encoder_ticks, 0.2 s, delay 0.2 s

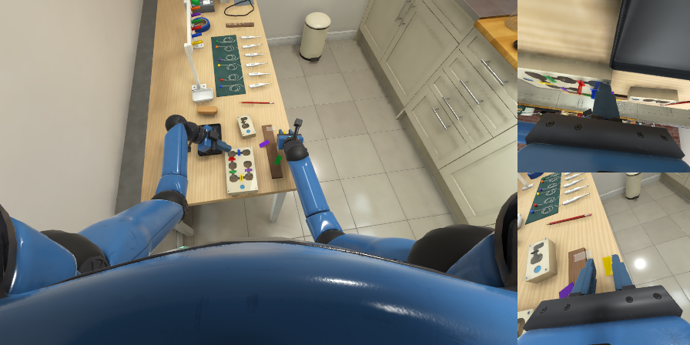R joints -12 5 83 -11 -34 -162, 641 -123 50, 82 6 -57, 3 -100 -6, 31. L joints 7 23 64 44 -92 -96, 569 124 48, 1 -70 -72, 100 2 0, 0. Torso joints 737. Camera 91 -1 821, 43 -1 -90, -1 -100 0
1914,2109,2993,1923,1662,202,31,2133,2308,2781,2546,998,950,0,737

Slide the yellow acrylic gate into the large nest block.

1918,2111,2948,1883,1720,199,31,2132,2308,2777,2545,999,950,0,737
